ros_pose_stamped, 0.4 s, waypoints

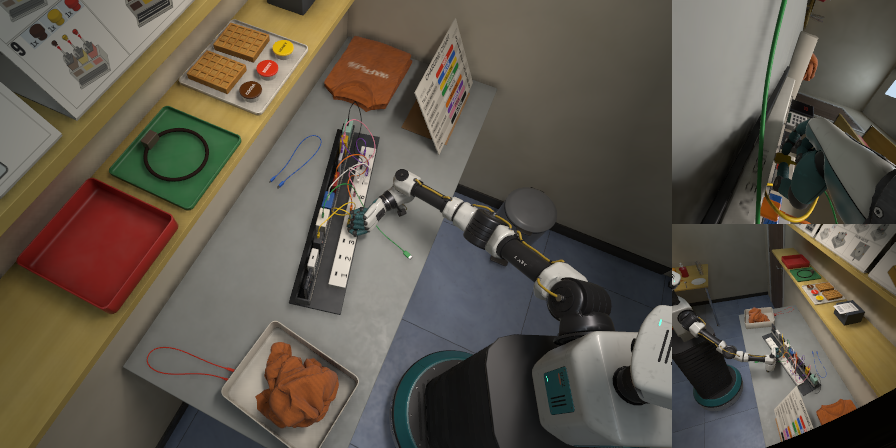R 521 -556 59, 94 -6 -34, 10 99 10, 4, tips 17 33 106, 20 60 109, 6 45 63, -10 43 56, -22 42 51. Base. Camera 560 107 1352, 0 -45 -89, -100 -3 2
pose: {position: {x: 0.5206, y: -0.5555, z: 0.0595}, orientation: {x: 0.070, y: 0.814, z: 0.010, w: 0.576}}
gripper: {position: 0.0041}
thumb: {thumb_x: 0.0167, thumb_y: 0.0334, thumb_z: 0.1058}
index: {index_x: 0.0198, index_y: 0.0597, index_z: 0.1085}
middle: {middle_x: 0.0065, middle_y: 0.0451, middle_z: 0.0626}
ring: {ring_x: -0.0100, ring_y: 0.0431, ring_z: 0.0559}
little: {little_x: -0.0219, little_y: 0.0417, little_z: 0.0507}
base: {forward: 0.0000, left: 0.0000, turn_left: 0.000}

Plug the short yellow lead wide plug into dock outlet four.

pose: {position: {x: 0.5204, y: -0.5532, z: 0.0555}, orientation: {x: 0.056, y: 0.818, z: 0.021, w: 0.572}}
gripper: {position: 0.0003}
thumb: {thumb_x: 0.0185, thumb_y: 0.0410, thumb_z: 0.1019}
index: {index_x: 0.0207, index_y: 0.0487, index_z: 0.1024}
middle: {middle_x: 0.0065, middle_y: 0.0452, middle_z: 0.0625}
ring: {ring_x: -0.0101, ring_y: 0.0432, ring_z: 0.0557}
little: {little_x: -0.0216, little_y: 0.0417, little_z: 0.0506}
